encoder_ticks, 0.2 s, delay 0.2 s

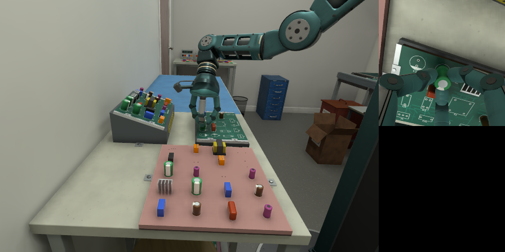R joints 59 36 50 37 -101 69, 373 -358 828, 0 0 -100, -59 -81 0, 16, tips 0 -15 152, 15 9 152, -15 8 152. Torso joints 735. Base. Camera 696 234 1100, -38 -83 -40, -91 41 3
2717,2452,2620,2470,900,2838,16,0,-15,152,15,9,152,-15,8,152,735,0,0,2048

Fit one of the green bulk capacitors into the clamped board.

2716,2463,2578,2466,924,2820,1,0,-4,146,0,0,143,1,0,143,735,0,0,2048
